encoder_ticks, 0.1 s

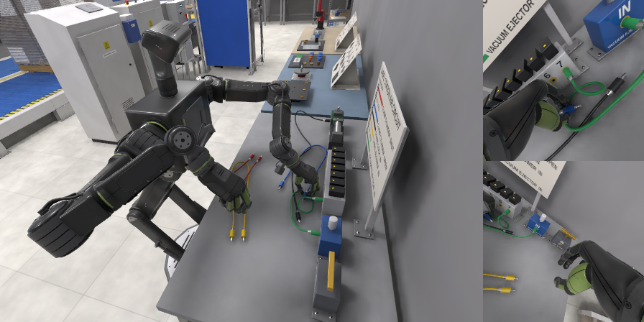R joints 145 87 -116 139 -97 86 -124, 348 -310 246, 0 0 -100, 100 -7 0, 24, tips 16 27 124, 24 66 125, 6 66 125, -10 40 66, -21 39 59. L joints 84 19 -104 98 -137 72 -89, 514 10 17, 0 0 -100, -100 3 0, 10, tips 14 -35 124, 24 -59 126, 6 -61 125, -10 -41 63, -21 -39 57. Torso joints 418. Base. Camera 542 -733 749, -28 74 -61, 95 30 -8
3696,3033,733,3632,947,3030,638,24,16,27,124,24,66,125,6,66,125,-10,40,66,-21,39,59,3004,2266,867,3167,492,2866,1031,10,14,-35,124,24,-59,126,6,-61,125,-10,-41,63,-21,-39,57,418,0,0,2048

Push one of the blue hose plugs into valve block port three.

3696,3033,733,3632,947,3031,638,24,15,27,124,24,66,125,7,67,125,-10,40,66,-21,39,59,3007,2269,868,3171,498,2868,1029,0,17,-55,116,22,-46,121,5,-51,120,-10,-41,60,-20,-40,54,418,0,0,2048
